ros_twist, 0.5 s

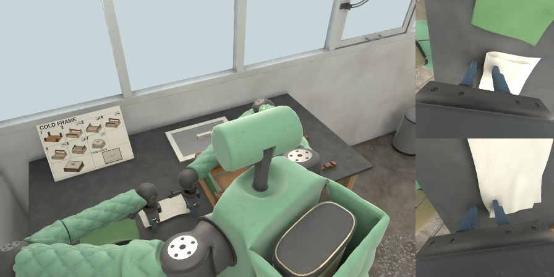R 495 -77 17, 3 -1 -100, 96 -29 4, 36. L 551 95 16, 3 -1 -100, 96 -29 4, 35. Base. Camera -295 489 1235, 58 -51 -63, -67 -74 -3

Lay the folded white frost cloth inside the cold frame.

right_twist: {linear: {x: 0.002, y: 0.001, z: -0.007}, angular: {x: 0.00, y: 0.00, z: 0.00}}
right_gripper: {position: 0.036}
left_twist: {linear: {x: 0.001, y: 0.000, z: -0.007}, angular: {x: 0.00, y: 0.00, z: 0.00}}
left_gripper: {position: 0.035}
cmd_vel: {linear: {x: 0.000, y: 0.000}, angular: {z: 0.000}}
